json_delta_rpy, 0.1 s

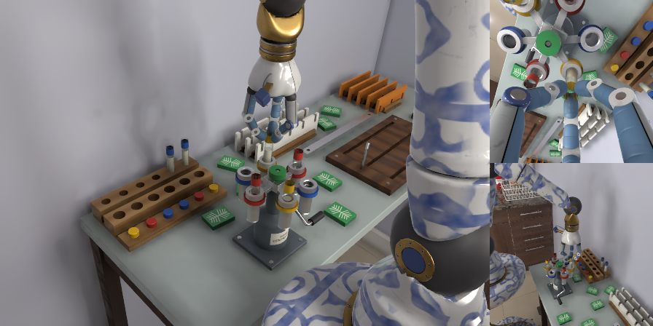R 424 -130 230, 0 0 -100, 100 -2 0, 12, tips 0 -14 146, 11 6 146, -13 7 146. Base. Camera -12 408 653, 55 -60 -58, -71 -70 5

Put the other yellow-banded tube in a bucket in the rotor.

{"arm": {"position": {"x": -0.5, "y": 0.5, "z": -6.2}, "grip": 0.00}}
